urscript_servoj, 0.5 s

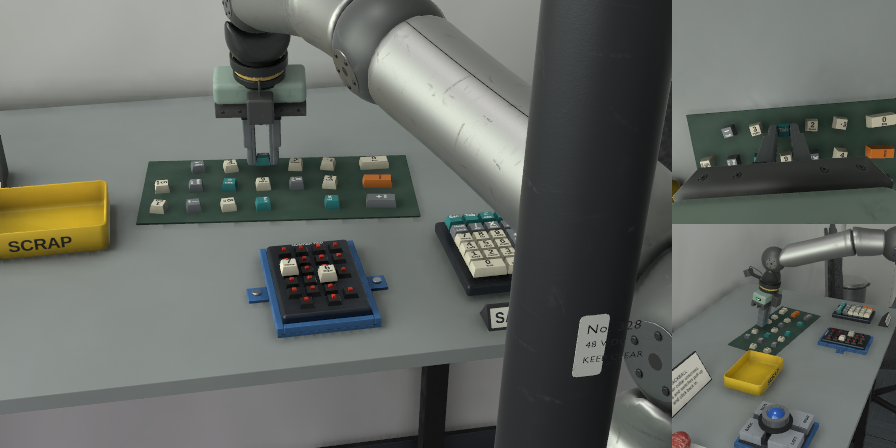R joints -21 77 -19 32 15 63 19, 786 197 28, 19 -2 -98, -11 -99 0, 17. Torso joints 514. Camera -424 318 647, 84 -15 -51, -18 -98 0
servoj([-0.3645, 1.3374, -0.3229, 0.5560, 0.2645, 1.0966, 0.3256])
rq_move(215)
set_torso([0.514])

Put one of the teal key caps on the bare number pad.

servoj([-0.5037, 0.9555, -0.3408, 1.2724, 0.2885, 0.7804, 0.1987])
rq_move(223)
